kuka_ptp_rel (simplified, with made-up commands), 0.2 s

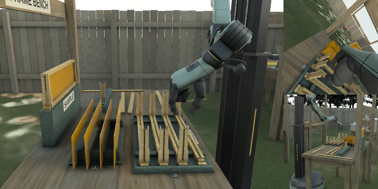R joints -61 42 56 -40 -99 66, 502 490 196, -7 -24 -97, 96 -28 0, 17, tips 19 31 148, 20 82 150, 8 52 89, -13 48 80. Torso joints 785. Base. Camera 851 1151 440, -29 -92 -26, -95 30 0

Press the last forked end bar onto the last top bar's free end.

PTP_REL {A1 -0.01, A2 0.05, A3 -0.96, A4 0.08, A5 0.69, A6 0.59}
SET_torso({t1 15.7})
